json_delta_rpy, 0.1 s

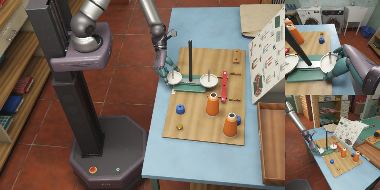R 443 -78 52, 49 -30 -81, -50 -86 2, 66, tips 15 -9 124, 15 100 125, 6 44 70, -10 40 62, -22 39 56. Base. Camera 465 -1248 1186, -10 68 -73, 99 3 -11

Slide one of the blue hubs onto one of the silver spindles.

{"arm": {"position": {"x": -1.2, "y": 1.1, "z": 2.5}, "grip": 0.69}}
